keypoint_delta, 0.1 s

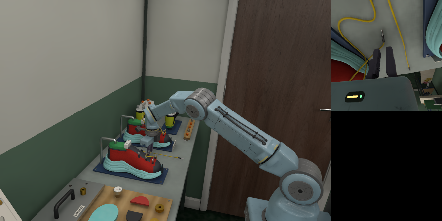R -39 588 1063, -1 100 1, 42 0 91, 14. Camera 630, 2 33 94, 100 -7 0

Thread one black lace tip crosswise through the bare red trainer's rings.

R498502500502500499503500498
